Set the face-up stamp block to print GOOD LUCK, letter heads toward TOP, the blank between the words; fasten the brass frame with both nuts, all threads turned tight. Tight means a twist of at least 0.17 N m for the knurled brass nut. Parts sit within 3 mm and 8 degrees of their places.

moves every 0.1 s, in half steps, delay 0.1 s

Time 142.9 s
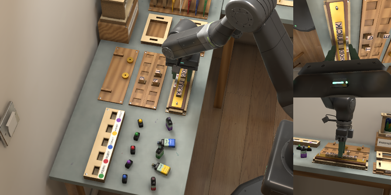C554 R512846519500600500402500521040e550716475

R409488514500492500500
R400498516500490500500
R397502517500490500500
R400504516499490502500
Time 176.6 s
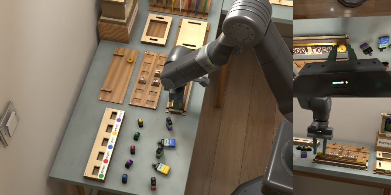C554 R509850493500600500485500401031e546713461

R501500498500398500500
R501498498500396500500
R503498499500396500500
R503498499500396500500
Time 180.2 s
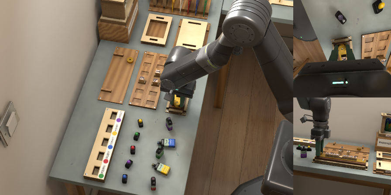C554 R509850493500600500407500538023e546713460

R502498501500598500500
R501498498500600500500
R501498498499600502500
R501498498499600502500
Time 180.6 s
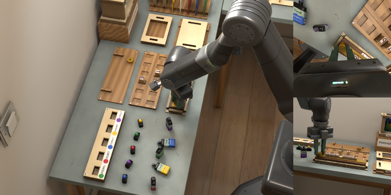C554 R509850493500600500458500591023e546713460

R503498499500600500500
R503498499500600500500
R503498499500598500500
R503498499500598500500
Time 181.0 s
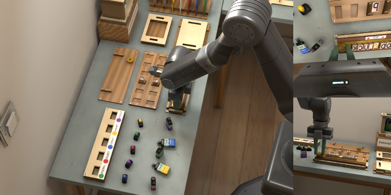C554 R509850493500600500531500595023e546713460

R501498498500598500500
R501498498500588500500
R503498499500578500500
R503498499500572500500
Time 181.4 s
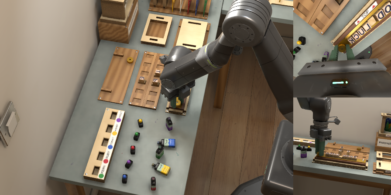C554 R509850493500600500584500554023e546713460

R501498498500572500500
R500498500500572500500
R502498501500572500500
R503498499500572500500
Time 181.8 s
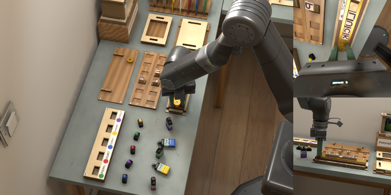C554 R509850493500600500600500504024e546713460

R503500499500572500500
R503500499502572501500
R503500499500572500500
R503500499500572500500
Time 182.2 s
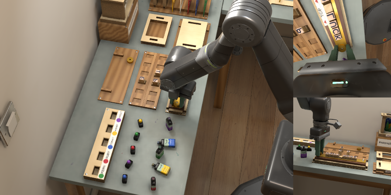C554 R509850493500600500588500453024e546713460

R502498501500566500500
R503498499500542500500
hold
hold
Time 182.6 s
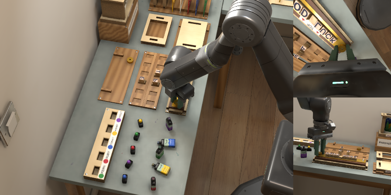C554 R509850493500600500565500424024e546713461

hold
R503498499500502500512
hold
hold
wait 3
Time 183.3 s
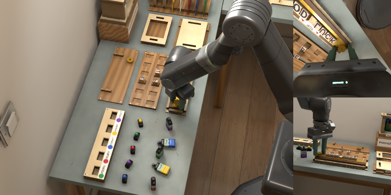C554 R509850493500600500564500423035e546713461

R500490500
R500474500
R491464511500492500500
R473468532500480500500
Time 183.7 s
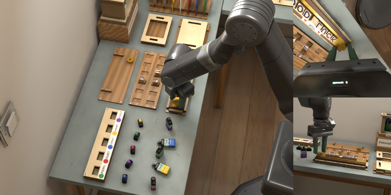C554 R509847493500600500564500423035e548712460

R457480556500464500500
R447494569500446500500
R443500574500432500500
R442502575500422500500
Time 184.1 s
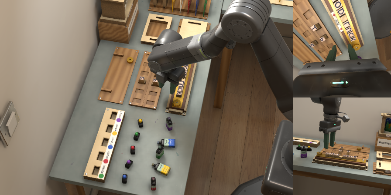C554 R499844506500600500585500448035e546715465

R442500575502418501500
R442500575502416501500
R441502573500416500500
R443504574500420500500
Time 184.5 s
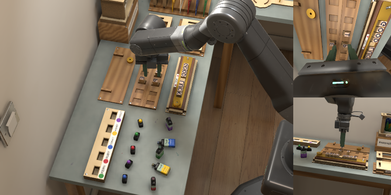C554 R487844520500600500600500499035e539725473

R443510574501428503500
R444516570501438503500
R452522562500456500500
R459522550500476500500
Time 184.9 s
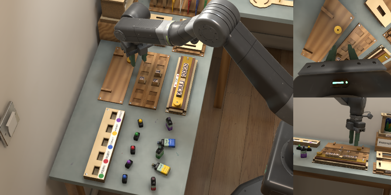C554 R475846537500600500586500551035e532739482

R470518540502490501500
R480512526
R487506514
R496502505
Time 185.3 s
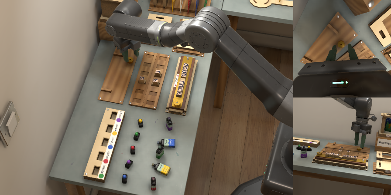C554 R467851546500600500580500560035e527751488

hold
hold
hold
R499510497
R497520497
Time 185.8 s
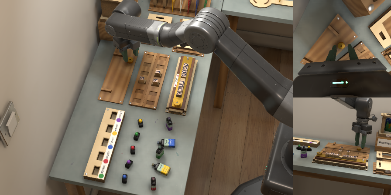C554 R467851547500600500580500560035e527752488

R497524497
R500518496499500502500
R500508496
R501500498
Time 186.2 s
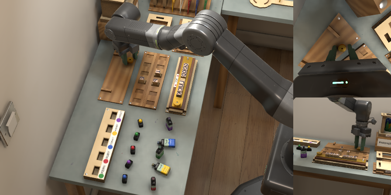C554 R466856546500600500580500560035e526755489

hold
hold
R501498498500500500464
hold
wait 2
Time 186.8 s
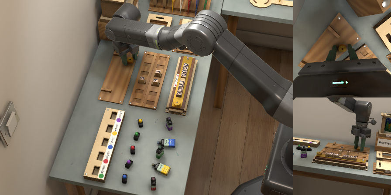C554 R466856546500600500580500560035e526755489

R503498499
hold
R503488499
R501468498
